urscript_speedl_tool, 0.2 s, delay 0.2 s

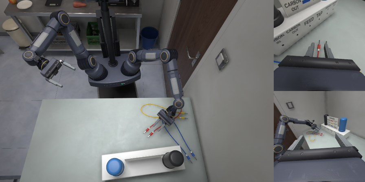R -362 741 476, 89 18 -41, -43 8 -90, 110. L 175 1038 274, -58 59 -55, -69 -1 72, 33. Base. Camera 1130, 3 88 47, 100 -4 0

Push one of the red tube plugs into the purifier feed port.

speedl(in_tool([0.000, 0.000, 0.000, 0.00, 0.00, 0.00]), a=5) # right
rq_move(0) # right
speedl(in_tool([-0.006, 0.001, 0.004, 0.00, 0.01, -0.02]), a=5) # left
rq_move(179) # left
set_base([0.000, 0.000, 0.00])
